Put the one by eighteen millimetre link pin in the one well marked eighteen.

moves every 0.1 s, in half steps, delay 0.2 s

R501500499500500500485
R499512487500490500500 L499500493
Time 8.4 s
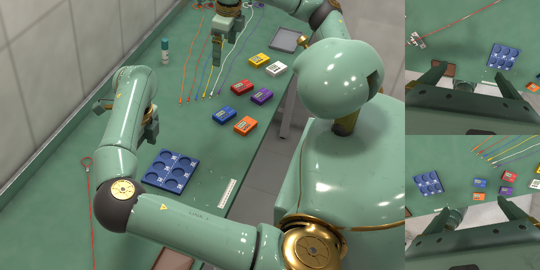C543 R519699544499600500538500592110e586671552 L469713455500600500538499592110e469666382

R494530469500472500484e494508500 L496498484
R489550449500460500500e489518500 L493498476
R486566435500456500484 L490498470
R486576432500454500500 L487500467
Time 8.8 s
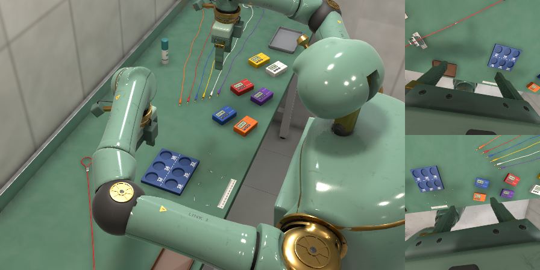C543 R518703540500600501526500597079e585672552 L468713453500600500538500592110e469666381

R485580433499454501483 L486500466
R486582438499454501500 L487500467
R489586441500454500484 L487498467
R490590448500454500500 L489498466
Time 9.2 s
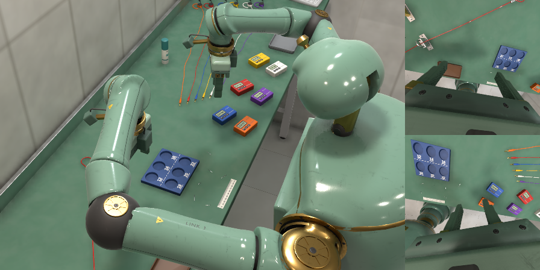C543 R514720526500600500492500600046e581680552 L465713446500600501538499592110e468666374

R490592456499454501496 L489500466
R495590466499454501500 L489500469
R497584477499454501500 L487500470
R499568487500458500500 L492498475
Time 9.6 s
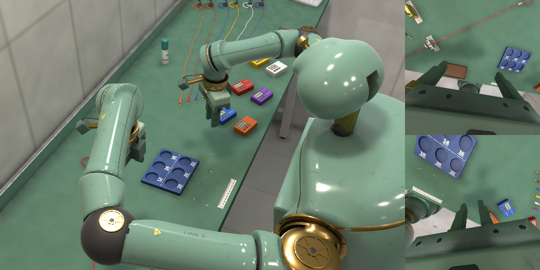C543 R512740515500600500458500591026e576692550 L463713439500600501538499592110e467666367

R499548496500462500500 L494498480
R499526499499474501500 L497498489
L499500496
hold
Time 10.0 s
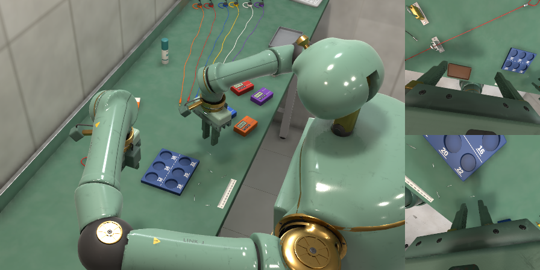C543 R511753513500600500433500574026e575701547 L461713434500600501538499592110e467666362

hold
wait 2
R501504499
R500526497
R497548497
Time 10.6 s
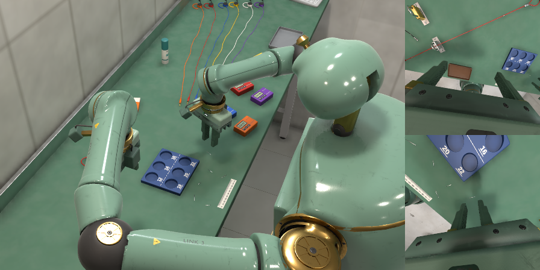C543 R511754513500600500431500573026e576702547 L460713434500600500538500592110e467666362

R499548499
R500536500e504526490
R501522499
R501514499
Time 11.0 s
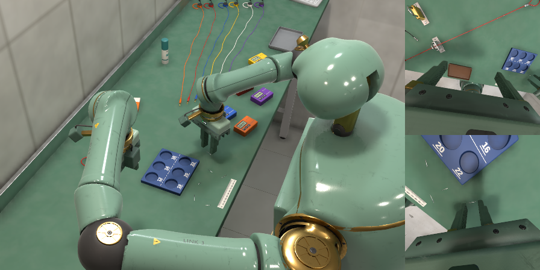C543 R511762513500600500432501573026e576706545 L460713434500600500538500592110e467666362

R500508500
R500506500
hold
hold
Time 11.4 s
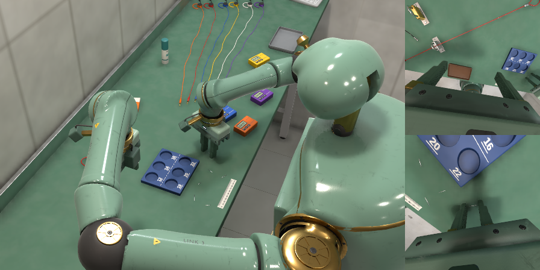C543 R511765512500600500432500573025e576709544 L460713434500600500538500592110e467666362

R500506500500500500497
hold
R501506499500500500497
hold
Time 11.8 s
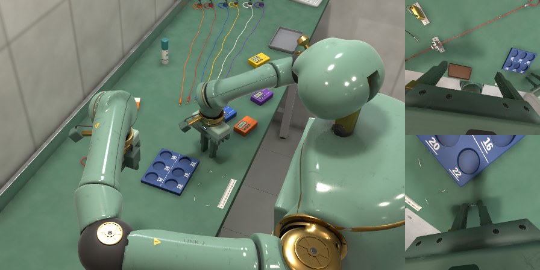C543 R511766513500600500432500573022e576709544 L460713434500600500538500592110e467666362

R501506499499498499497
hold
R501506499500500500497
hold
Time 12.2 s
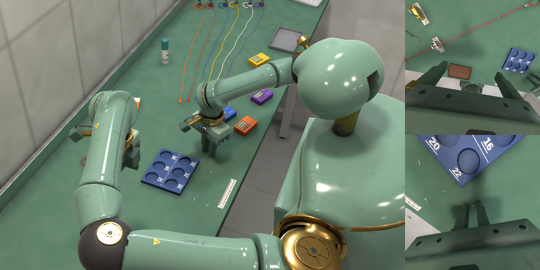C543 R511766512500600500431500573017e576709544 L460713434500600500538500592110e467666362

hold
hold
R501498499
R500488497
R494468483
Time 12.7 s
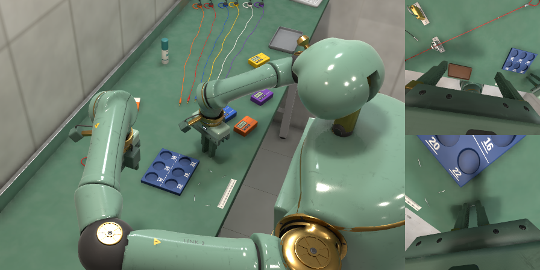C543 R511766512500600501431499573017e576709544 L460713434500600500538500592110e467666362

R487454465
R476458442
R465468425
R458476418
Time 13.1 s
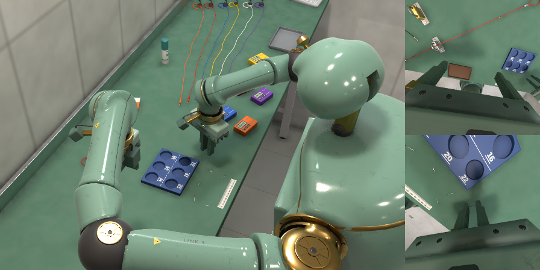C543 R509759507500600500431499573017e573707544 L460713434500600500538500592110e467666362

R454484419
R445494422
R440502428
R441514446e441520446
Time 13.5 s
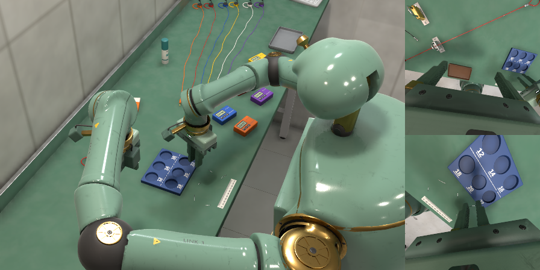C543 R499755490500600500431500573017e556707538 L460713434500600500538500592110e467666362

R445524464
R460528483
R479526496
R492520500
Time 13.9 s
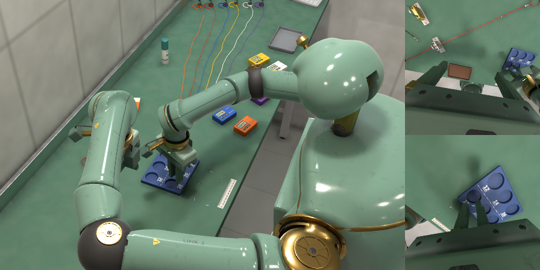C543 R487758479501600500431500573017e542710527 L460713434500600500538500592110e467666362

R499512501
hold
hold
R501500501
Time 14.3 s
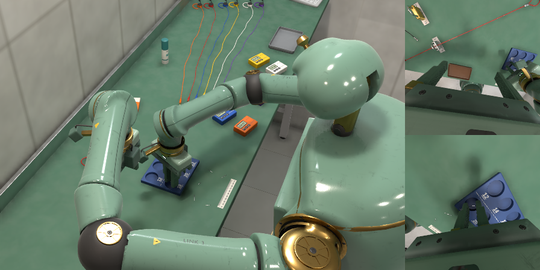C543 R485762479500600500431500573017e541712524 L460713434500600500538500592110e467666362

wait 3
R501500499500500500507
hold
hold
R500498500
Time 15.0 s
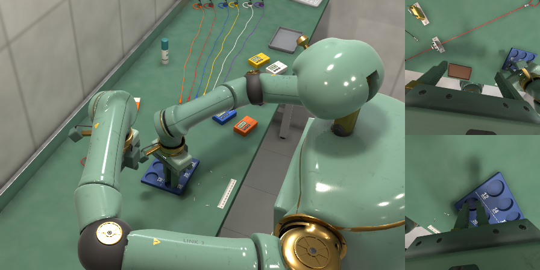C543 R485762480500600500431500573024e542713525 L460713434500600500538500592110e467666362

R500488500500500500515
R503468500
R511446500500500500516
R523428500
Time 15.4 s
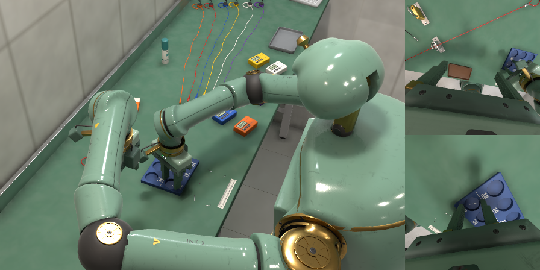C543 R485761479500600500431500573039e541712525 L460713434500600500538500592110e467666362

R535424499500500500515
R547428499
R547442499
R540460500500500497500e511476517
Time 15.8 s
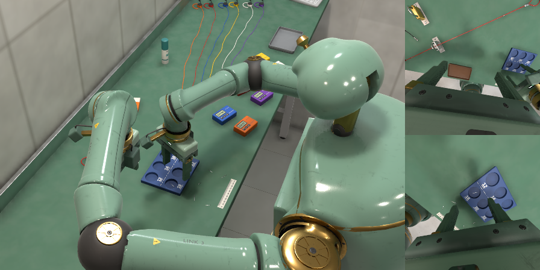C543 R489748479499600500431499573070e541703530 L460713434500600500538500592110e467666362

R527480499e507488510
R513492499e501492504
hold
hold
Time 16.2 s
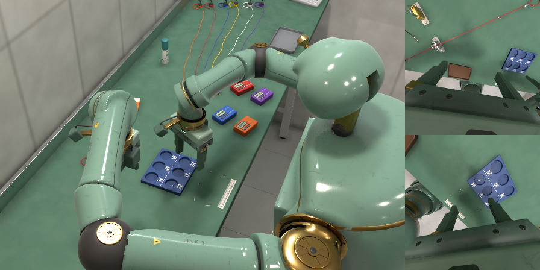C543 R497739479499600500431500573070e543696534 L460713434500600500538499592110e467666362

hold
hold
hold
hold
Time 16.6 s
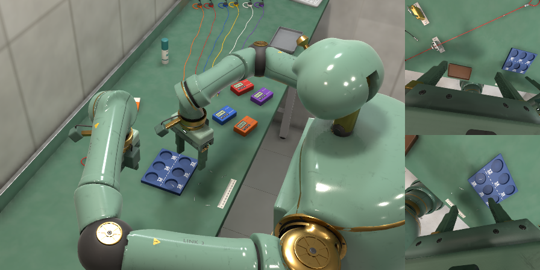C543 R497738479500600500431500573070e543696534 L460713434500600500538500592110e467666362

hold
hold
hold
hold
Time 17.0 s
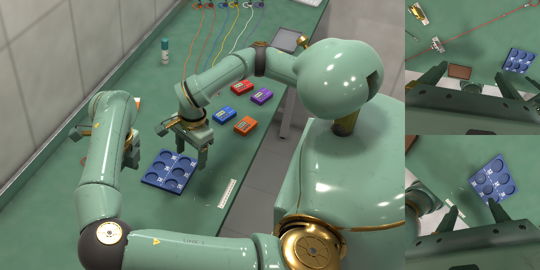C543 R497738479500600500431500573070e543696534 L460713434500600500538500592110e467666362

done
